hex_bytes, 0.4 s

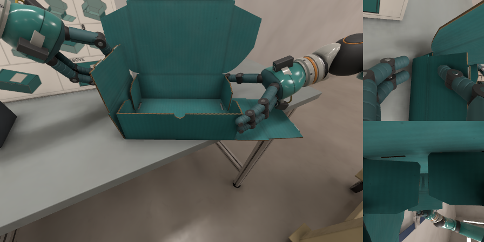R 107 193 274, -91 40 -3, 2 -1 -100, 126, tips 0 -91 136, 12 88 138, -12 90 137. L -172 136 315, 52 68 51, 79 -61 0, 39, tips 0 29 145, 12 -28 147, -12 -28 146. Base. Head 0 44. Camera 246, 0 70 72, 100 0 0

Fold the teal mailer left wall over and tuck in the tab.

80080080080080080000080080080080080080080080080073B8EE9509599B08EBAE280080C80C800800800800800800800800800800800
